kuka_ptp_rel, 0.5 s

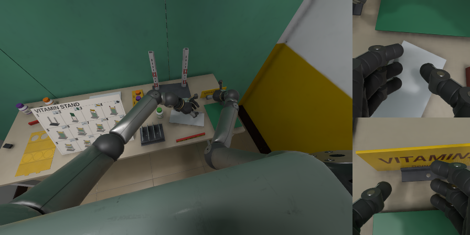R joints 24 -9 46 77 -15 -55 56, 683 -414 78, 70 0 -72, 1 -100 1, 46, tips 0 -33 145, 23 30 147, 0 30 147, -23 30 147. L joints 43 -7 -50 55 -53 -26 106, 558 -240 122, 10 -68 -73, -99 -5 -9, 20, tips 0 20 145, 23 -18 146, 0 -18 146, -23 -18 146. Torso joints 922. Base. Camera 124 -18 785, 52 -12 -84, -23 -97 0

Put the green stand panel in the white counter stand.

R: PTP_REL {A1 -0.15, A2 0.83, A3 0.56, A4 -5.13, A5 0.34, A6 5.18, A7 -0.89}
R: GRIP(45.7)
L: GRIP(19.8)
